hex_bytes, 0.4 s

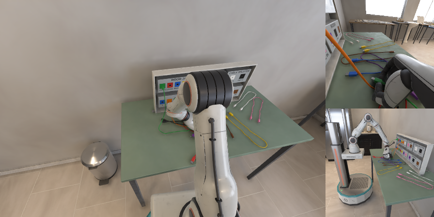R 249 737 602, 21 88 43, 91 -1 -41, 0, tips 27 49 150, 27 79 152, 9 61 100, -14 57 90, -30 56 80. Base. Camera 731, 0 70 72, 100 0 0

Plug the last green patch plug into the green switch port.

81A8077CE800800800FFF7EC7918467EA86584B8028017C280180F7C67F980F7D5800800800
